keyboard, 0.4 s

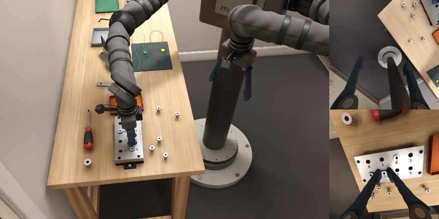R -115 864 613, 0 100 0, -12 0 99, 17. L 221 684 698, 0 100 0, -74 0 68, 124. Camera 916, 0 75 66, 100 0 0

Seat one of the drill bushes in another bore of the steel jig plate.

R> r21 s1 x6
